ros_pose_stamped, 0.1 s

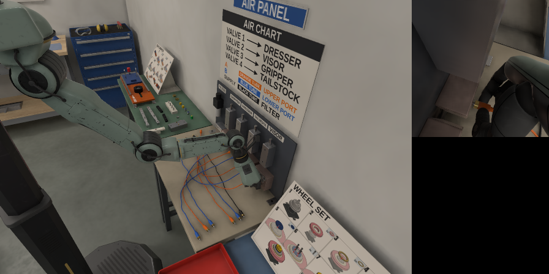R 629 -436 38, 46 17 -87, -42 -82 -39, 0, tips 19 45 127, 24 70 131, 8 54 76, -13 52 68. Base. Camera -123 -789 889, 61 52 -60, 65 -76 1
pose: {position: {x: 0.6287, y: -0.4360, z: 0.0378}, orientation: {x: -0.932, y: 0.258, z: -0.207, w: 0.151}}
gripper: {position: 0.0000}
thumb: {thumb_x: 0.0193, thumb_y: 0.0452, thumb_z: 0.1271}
index: {index_x: 0.0242, index_y: 0.0699, index_z: 0.1307}
middle: {middle_x: 0.0084, middle_y: 0.0536, middle_z: 0.0762}
ring: {ring_x: -0.0134, ring_y: 0.0520, ring_z: 0.0676}
base: {forward: 0.0000, left: 0.0000, turn_left: 0.000}

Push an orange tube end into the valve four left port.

pose: {position: {x: 0.6399, y: -0.4388, z: 0.0407}, orientation: {x: -0.933, y: 0.252, z: -0.211, w: 0.149}}
thumb: {thumb_x: 0.0237, thumb_y: 0.0599, thumb_z: 0.1199}
index: {index_x: 0.0278, index_y: 0.0531, index_z: 0.1214}
middle: {middle_x: 0.0083, middle_y: 0.0536, middle_z: 0.0761}
ring: {ring_x: -0.0134, ring_y: 0.0513, ring_z: 0.0683}
base: {forward: 0.0001, left: 0.0000, turn_left: 0.001}
